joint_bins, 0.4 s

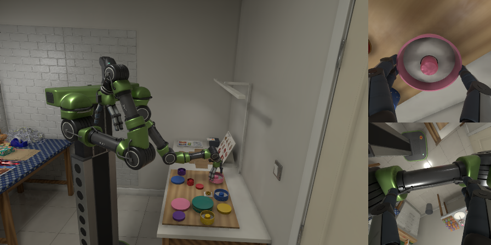R joints -3 76 129 -2 114 2, 271 -204 1460, 0 0 -100, 100 0 0, 126, tips 0 -75 146, 12 74 147, -12 74 147. L joints 48 25 71 -20 -61 -148, 463 687 860, 0 0 -100, 25 97 0, 113, tips 0 65 146, 12 -65 146, -12 -65 147. Torso joints 668. Base. Camera 1042 -834 1742, -49 83 -27, 85 52 4

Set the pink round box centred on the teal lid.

127 128 128 128 128 128 255 128 128 128 128 128 128 128 128 128 95 101 182 113 91 149 199 128 128 128 128 128 128 128 128 128 128 128 128 128
